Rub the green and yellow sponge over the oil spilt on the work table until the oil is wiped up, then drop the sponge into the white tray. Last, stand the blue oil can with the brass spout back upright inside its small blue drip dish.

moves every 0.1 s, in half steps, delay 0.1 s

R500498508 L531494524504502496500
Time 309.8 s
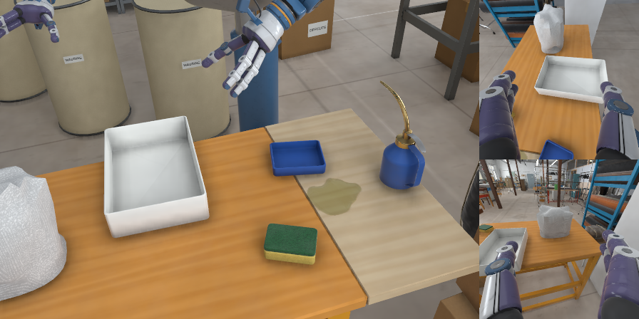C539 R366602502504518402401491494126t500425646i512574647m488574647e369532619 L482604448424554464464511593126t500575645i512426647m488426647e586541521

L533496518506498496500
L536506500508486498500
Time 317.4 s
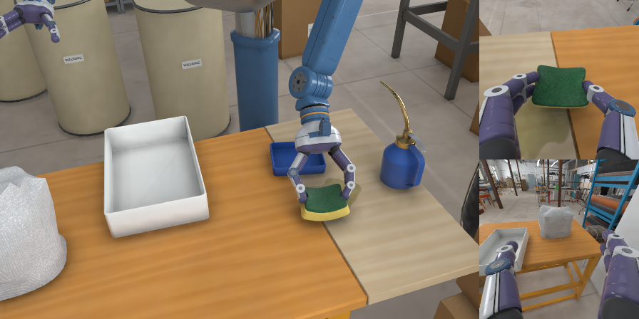C539 R365602502504518402401491495126t500425646i512574647m488574647e369533620 L531656414505562422400500494067t500544646i512463647m488458647e558550497

L508504504t500496500i500502500m500504500
L506518504i500501500
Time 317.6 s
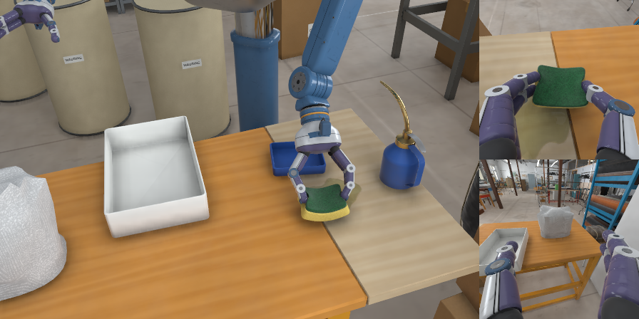C539 R365602502504518402401491495126t500425646i512574647m488574647e369533620 L532657414505562422400500494066t500543646i512463647m488458647e558551497

L506526504
L506526504t500497500m500503500
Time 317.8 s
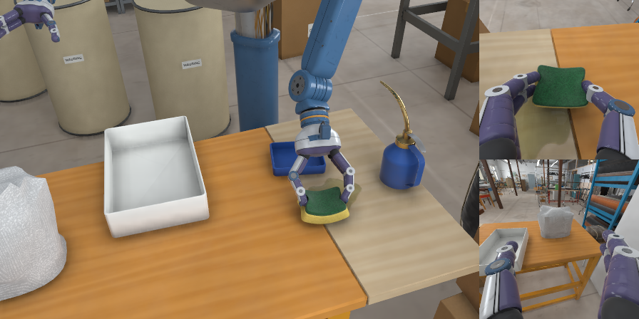C539 R365602502504518402401491495126t500425646i512574647m488574647e369533620 L531661414505562421400500494067t500544646i512462647m488458647e555552495

L516516507500496500500
L531506512500488500500t500497500i500502500
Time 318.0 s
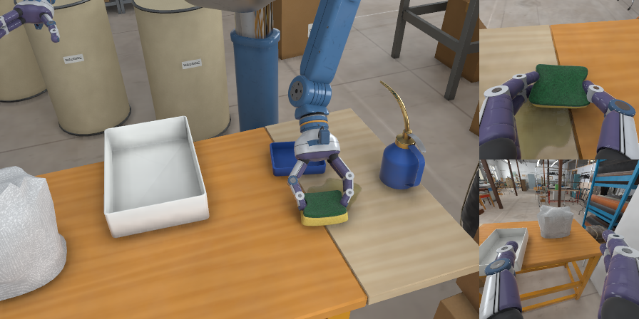C539 R365603502504518402401491495126t500425646i512574647m488574647e369533620 L532662414505562421400500493069t500545646i512461647m488458647e554554495

L551502517500482498500t500493499i500504499m500506499
L565500519500478498500t500489499i500507499m500508499
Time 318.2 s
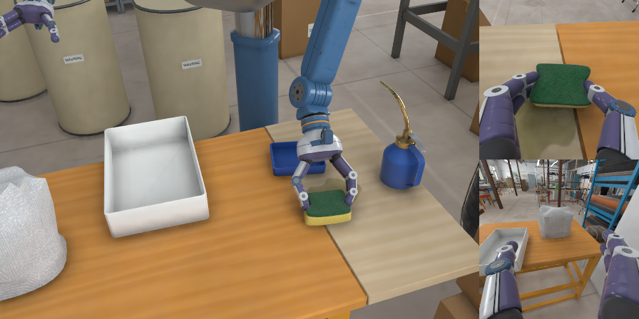C539 R365603502504518402401491495126t500425646i512574647m488574647e369533620 L538662416512561422401500485069t500546646i512462647m488459647e556554495

L569500523500472500500t500486499i500508499m500509499
L569500525500470500500t500489499
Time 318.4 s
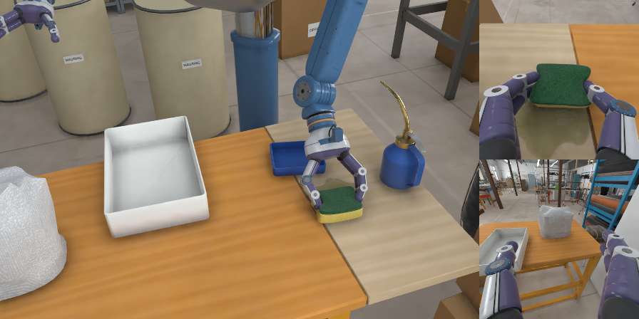C539 R365602502504518402401491495126t500425646i512574647m488574647e369533620 L542662417517561423403499478065t500544646i512463646m488460646e560555496

L548498534502474498500t500492500i500504500m500505500
L516498543502480498500t500494500m500503500
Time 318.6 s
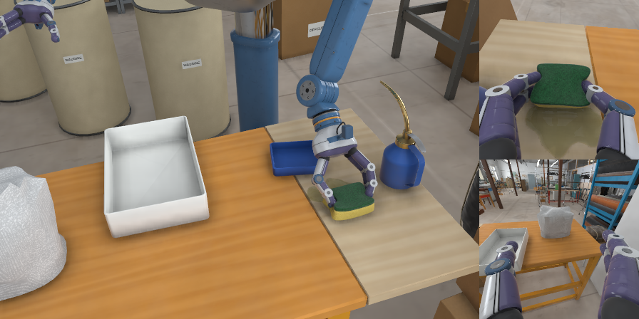C539 R365602502504518402401491495126t500425646i512574647m488574647e369533620 L547662421526562425406499467063t500543646i512464647m488461647e563555497

L484500533500498498500t500495500i500502500
L459500510500518498500t500496500i500502500m500503500
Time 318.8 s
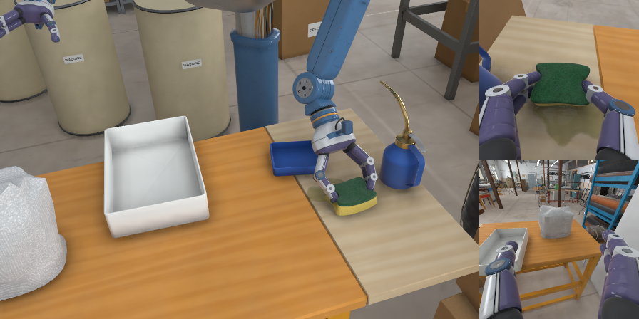C539 R365602502504518402401491495126t500425646i512574647m488574647e369533620 L545662423526561425406499467064t500543646i512463647m488460647e560554497

L446500493502530498500i500502500m500503500
L445500487502532498500t500497500
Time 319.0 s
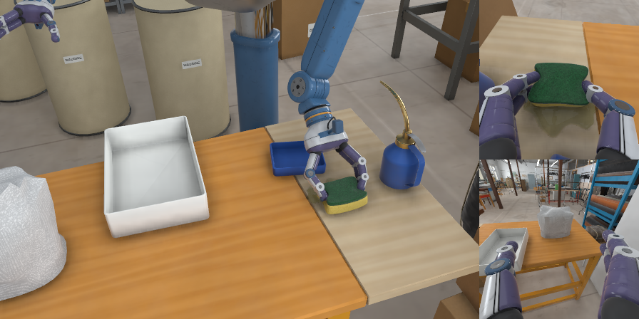C539 R365602502504518402401491495126t500425646i512574647m488574647e369533620 L539662422518561423403500477066t500543646i512462647m488458647e557553496

L450500500502528500500i500503500
L457500520500522500500
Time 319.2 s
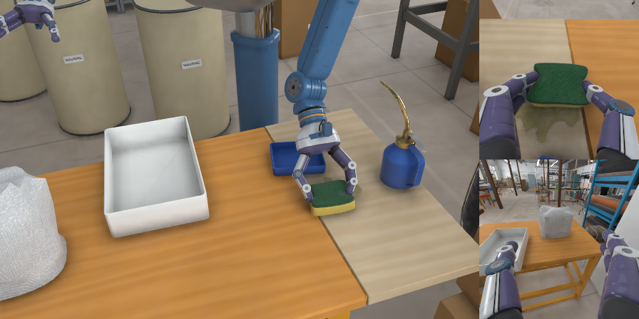C539 R365602502504518402401491495126t500425646i512574647m488574647e369533620 L532662421510562422401500488067t500543646i512461647m488457647e555553495

L484498533500508500500m500505500
L518498539500490500500t500497500
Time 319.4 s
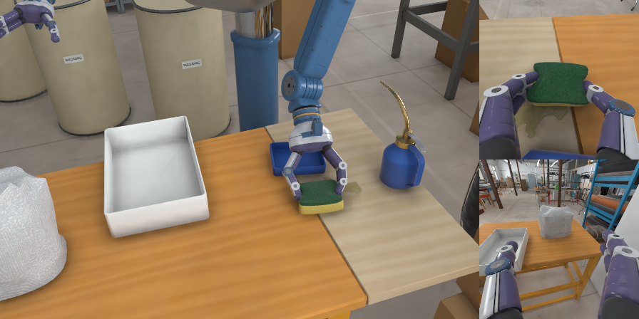C539 R365602502504518402401491495126t500425646i512574647m488574647e369533620 L529662424507561421400501491068t500544646i512461647m488458647e554552495

L548500536500476502500
L564500533500470500500t500493499i500505499m500506499
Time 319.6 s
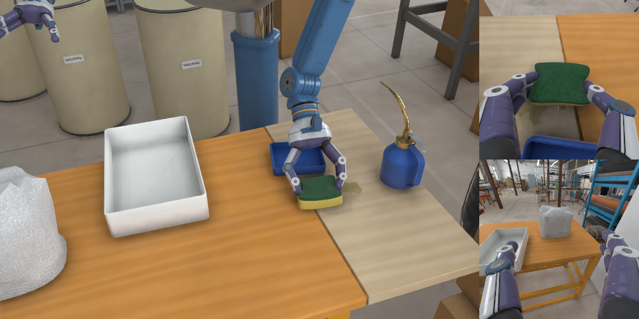C539 R365603502504518402401491495126t500425646i512574647m488574647e369533620 L533662428513561422401500483069t500546646i512461647m488458647e557552496

L571498529502468500500t500488499i500508499m500508499
L571498527502466500500t500486499i500509499m500509499
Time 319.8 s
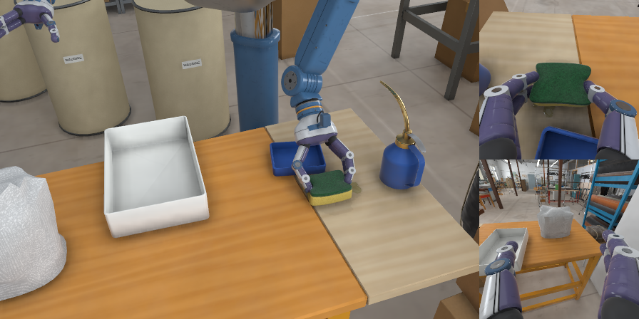C539 R365602502504518402401491495126t500425646i512574647m488574647e369533620 L541662431524562425405499469065t500544645i512463647m488460647e561553497

L557500525500470498500t500489499i500507499m500507499
L533500522500476498500t500493500i500504500m500505500
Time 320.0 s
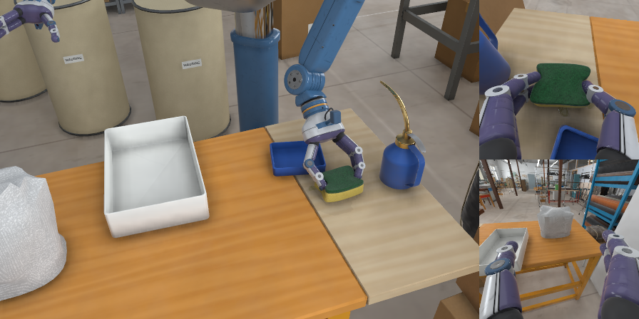C539 R365602502504518402401491495126t500425646i512574647m488574647e369533620 L545662433530561427408499462062t500542645i512465647m488462646e562553497

L505500512502492498500t500495500i500502500m500503500
L484500501502516498500m500502500
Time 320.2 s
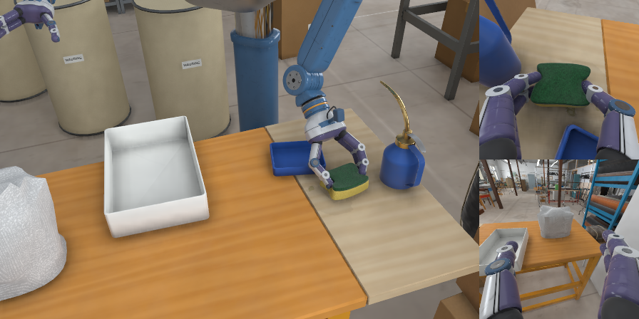C539 R365602502504518402401491495126t500425646i512574647m488574647e369533620 L545662434532561428409500459064t500543646i512464647m488461647e559553497

L472500495500530498500t500496500i500502500
L466498492500534498500m500504500
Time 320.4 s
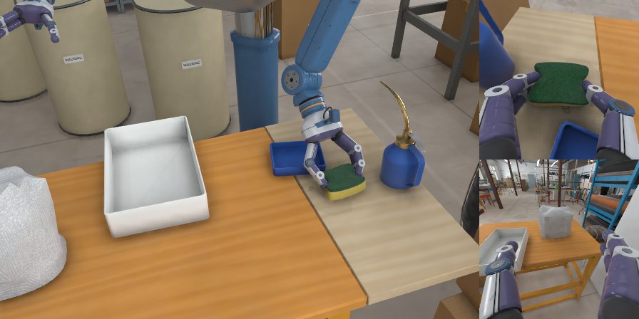C539 R365602502504518402401491495126t500425646i512574647m488574647e369533620 L541662433525561425405500469065t500542646i512462647m488459647e561553497

L460498492502536500500t500497500i500503500m500504500
L458498490502536500500
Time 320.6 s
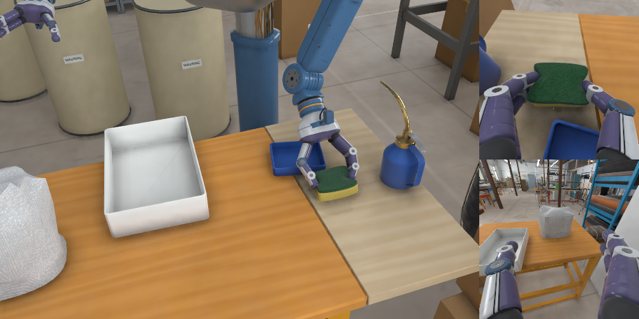C539 R365602502504518402401491495126t500425646i512574647m488574647e369533620 L536662432515561423402500481067t500543646i512461647m488458647e562553497

L464498490500534500500
L472498493500528500500t500497500
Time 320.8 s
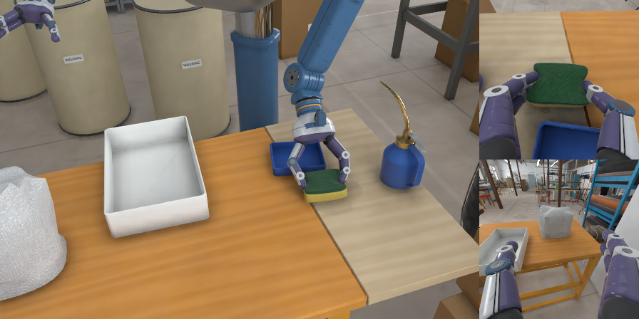C539 R365602502504518402401491495126t500425646i512574647m488574647e369533620 L530662430503561421400501496068t500543646i512461647m488457647e562553498

L482490495500520502500
L490476500
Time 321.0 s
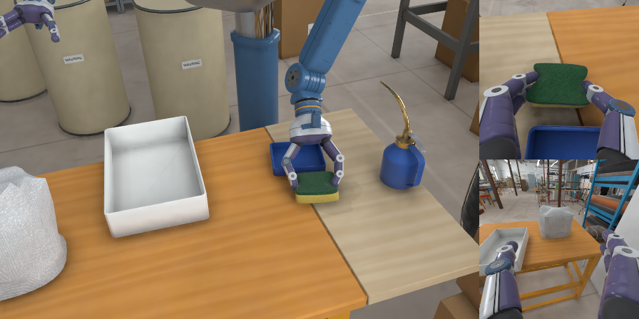C539 R365602502504518402401491495126t500425646i512574647m488574647e369533620 L528662429499562421400500501068t500544646i512461647m488457647e564553498

L486460501
L476450501t500495499
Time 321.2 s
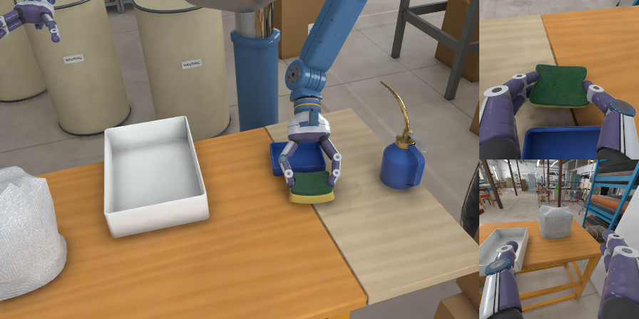C539 R365602502504518402401491495126t500425646i512574647m488574647e369533620 L526658429498562421400500502068t500544646i512462647m488457647e564551499

L458450502500502500500
L438452499502502500500
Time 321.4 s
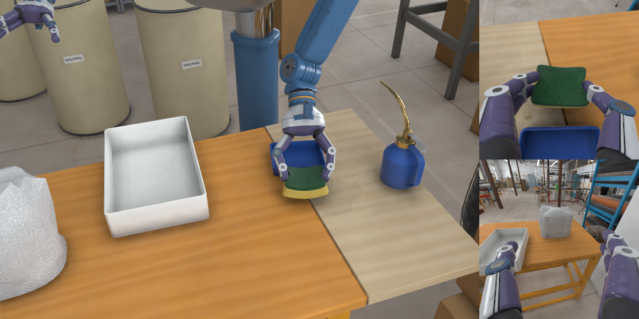C539 R365602502504518402401491495126t500425646i512574647m488574647e369533620 L521653429498562421400500503067t500544645i512462647m488458647e560546500

L422458498504502500500t500496500
L412462498502504498500
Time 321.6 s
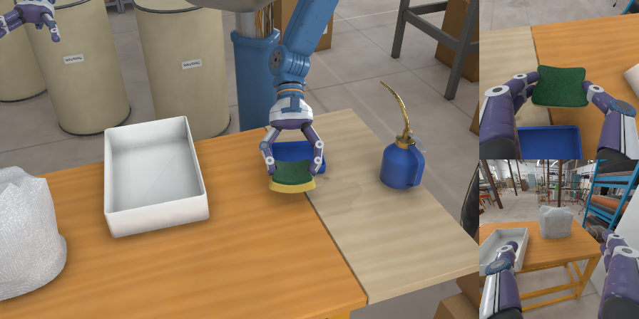C539 R365602502504518402401491495126t500425646i512574647m488574647e369533620 L512649428497563422400500504067t500544645i512462647m488458647e547539500

L412466500502504498500
L414468500502504500500
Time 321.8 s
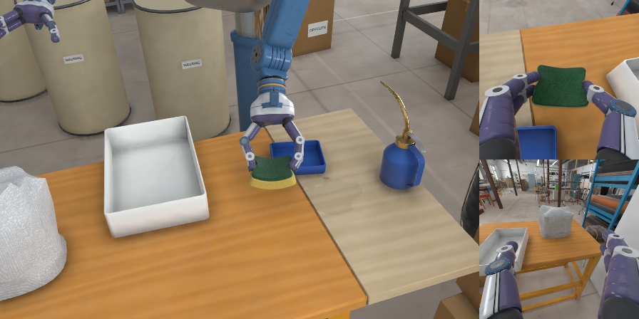C539 R365603502504518402401491495126t500425646i512574647m488574647e369533620 L502645428497563423400500505067t500544645i512462647m488458647e532534501

L424470498502504500500
L434474499t500496500
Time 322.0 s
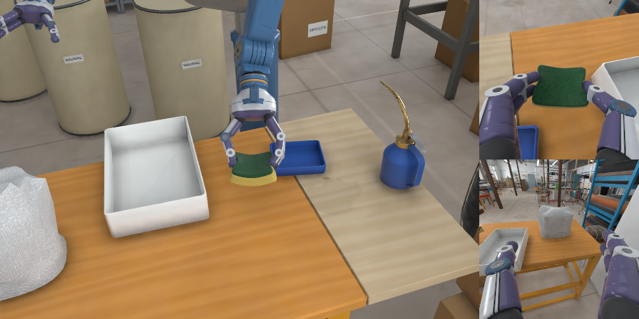C539 R365602502504518402401491495126t500425646i512574647m488574647e369533620 L493642428496564423400500506067t500544645i512462647m488458647e520531505

L450480502502502500500
L464486502
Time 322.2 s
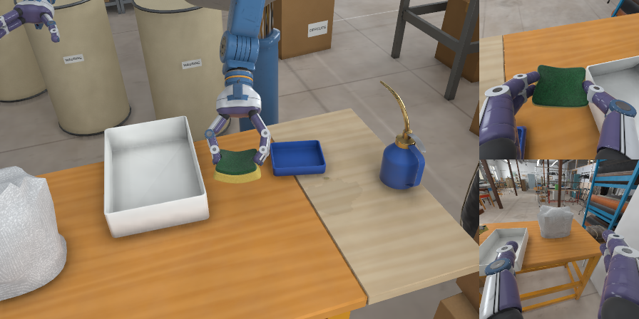C539 R365602502504518402401491495126t500425646i512574647m488574647e369533620 L487640427496565424400501506068t500544646i512462647m488458647e513530508

L478490501502502502500
L492494502m500504500
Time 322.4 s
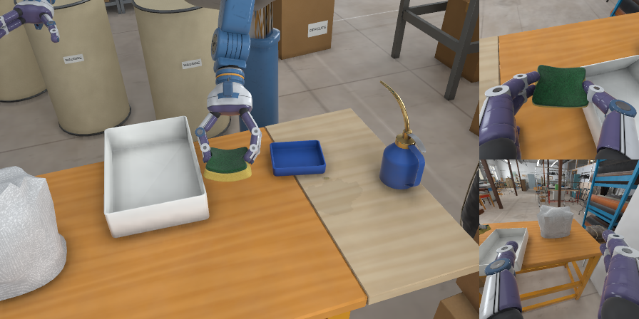C539 R365603502504518402401491495126t500425646i512574647m488574647e369533620 L483639427495565424400500507068t500544646i512462647m488458647e510529509

hold
hold
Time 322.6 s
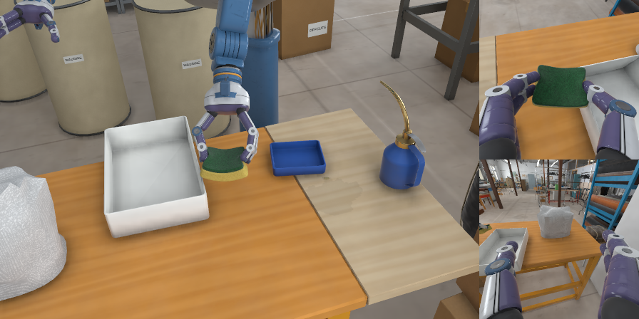C539 R365602502504518402401491495126t500425646i512574647m488574647e369533620 L483639427494565424400500507068t500544646i512462647m488458647e510529510

hold
L520504505498498498500
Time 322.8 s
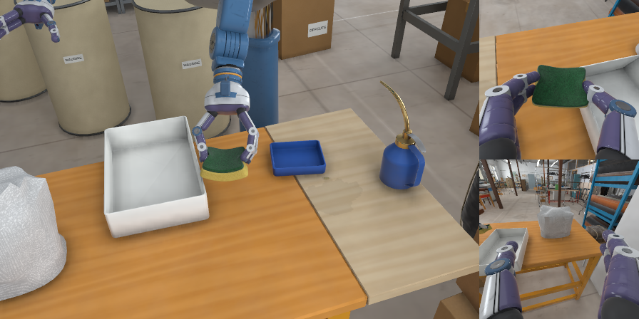C539 R365602502504518402401491495126t500425646i512574647m488574647e369533620 L483639427494565424400500507068t500544646i512462647m488457647e510529510

L540510506498494498500
L556516507498490500500
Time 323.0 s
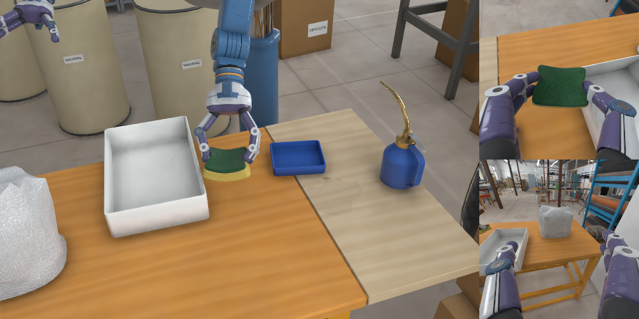C539 R365603502504518402401491495126t500425646i512574647m488574647e369533620 L488640428497565424400500505068t500544646i512462647m488457647e513530508

L566518505498488500500
L578522506498486500500
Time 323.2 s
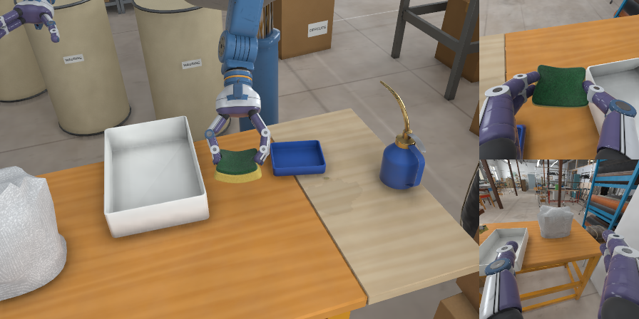C539 R365602502504518402401491495126t500425646i512574647m488574647e369533620 L493642428499564423400500501068t500544646i512462647m488457647e518531506

L588524508498484500500
L596526509498482498500
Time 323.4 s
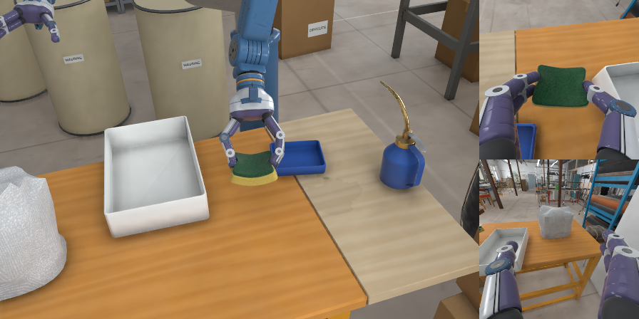C539 R365603502504518402401491495126t500425646i512574647m488574647e369533620 L502645428503564423400499496068t500544646i512462647m488457647e527533502

L600526507498480498500
L598526507496482498500
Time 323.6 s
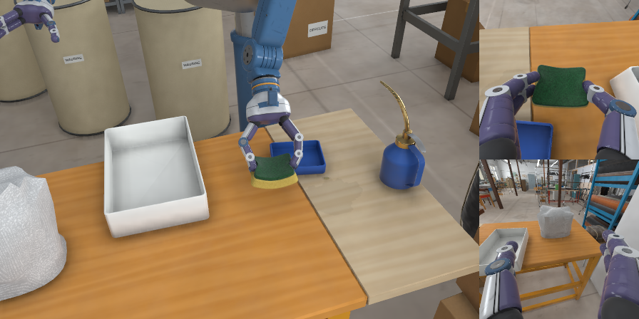C539 R365602502504518402401491495126t500425646i512574647m488574647e369533620 L512648429508563423401500489068t500544646i512462647m488457647e536537500

L598528509496482498500
L588528510498482498500
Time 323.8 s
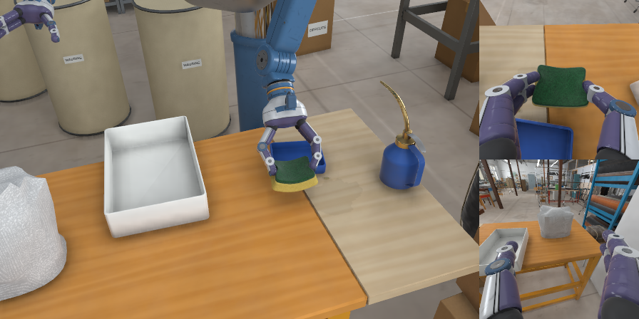C539 R365602502504518402401491495126t500425646i512574647m488574647e369533620 L525652429514562423402500481068t500544646i512462647m488457647e547541498

L574530512498484498500
L554532511
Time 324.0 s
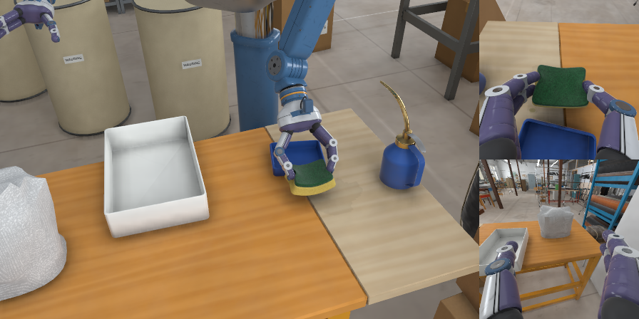C539 R365602502504518402401491495126t500425646i512574647m488574647e369533620 L530655430518562424403500477068t500544646i512462647m488457647e553546498

L533536512
L521532513
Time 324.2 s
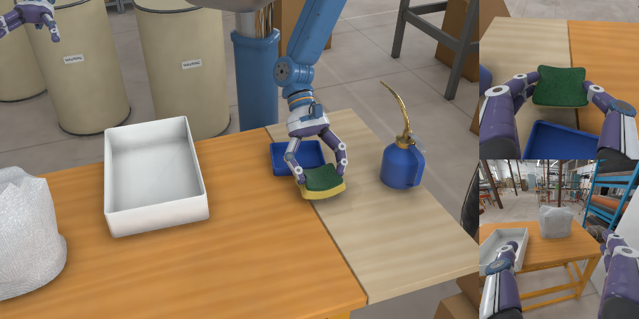C539 R365602502504518402401491495126t500425646i512574647m488574647e369533620 L533659431519562423403500476068t500544646i512462647m488457647e555549497

L515522513500498500500
L521512519500494500500
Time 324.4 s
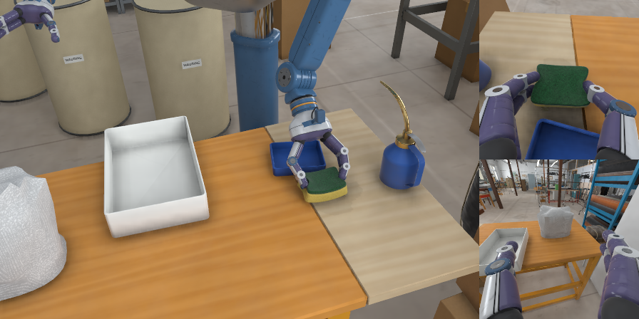C539 R365602502504518402401491495126t500425646i512574647m488574647e369533620 L534662432519561423403500476069t500546646i512462647m488458647e555551496

L531504526500492500500t500494500m500505500
L541502526502490498500t500490499i500505499m500507499
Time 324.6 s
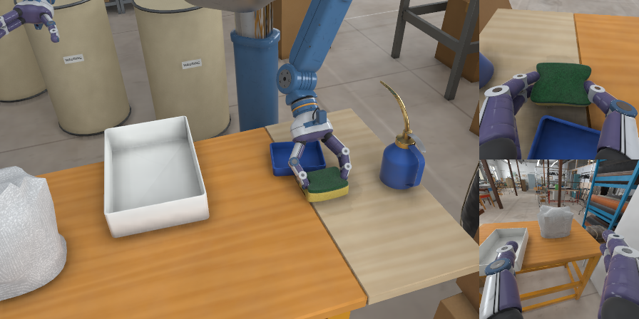C539 R365603502504518402401491495126t500425646i512574647m488574647e369533620 L536662434521561424404499473069t500546646i512462647m488459647e557552496

L543500520502490498500i500506499m500507499
L531498514i500505499
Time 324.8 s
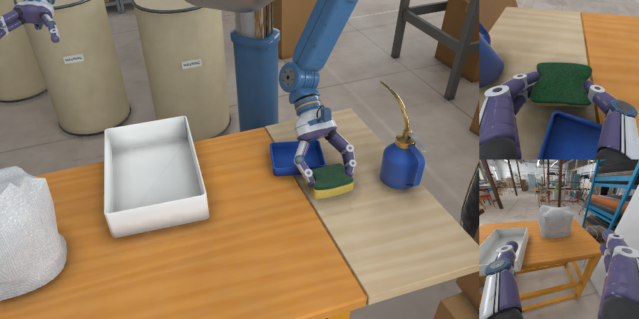C539 R365602502504518402401491495126t500425646i512574647m488574647e369533620 L540662436524561425405500470066t500545645i512463647m488461647e561553497

L516498507t500493500i500503500m500504500
L494500500500502498500m500503500
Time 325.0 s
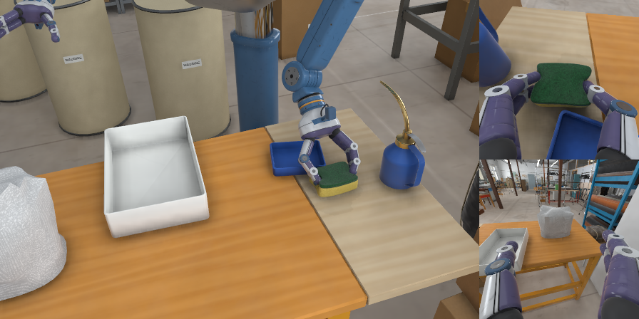C539 R365602502504518402401491495126t500425646i512574647m488574647e369533620 L541662436524561425405500469065t500544645i512463647m488461647e563553498

L474500493500508500500t500494500i500502500
L463500486502512500500t500495500m500503500
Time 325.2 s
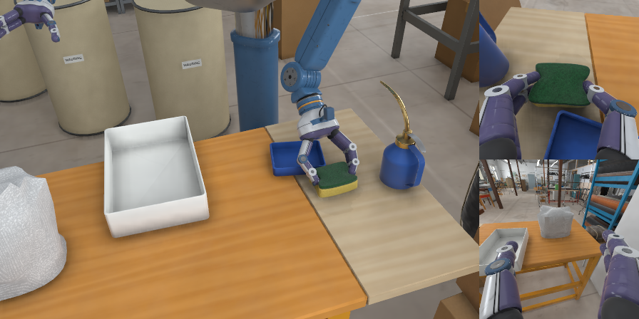C539 R365602502504518402401491495126t500425646i512574647m488574647e369533620 L538662435522561424404500472066t500543645i512462647m488459647e558552496

L463496482502512500500t500496500
L473482487500508500500i500504500
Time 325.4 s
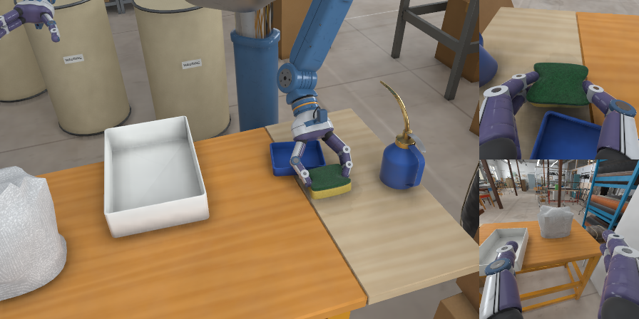C539 R365602502504518402401491495126t500425646i512574647m488574647e369533620 L534662433519562424403500476067t500543645i512461647m488458647e553551495

L482468493500504500500
L478454495t500496500i500503500
